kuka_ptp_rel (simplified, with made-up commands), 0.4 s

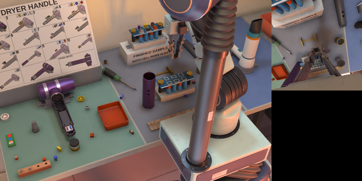R joints -16 36 -36 109 30 44 -35, 490 -99 130, 2 0 -100, -3 -100 0, 16. Torso joints 346. Base. Camera -633 562 1125, 67 -29 -68, -39 -92 0

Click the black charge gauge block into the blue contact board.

PTP_REL {A1 -7.00, A2 -8.98, A3 -2.00, A4 16.69, A5 -1.31, A6 -8.47, A7 -0.43}
GRIP(0.0)
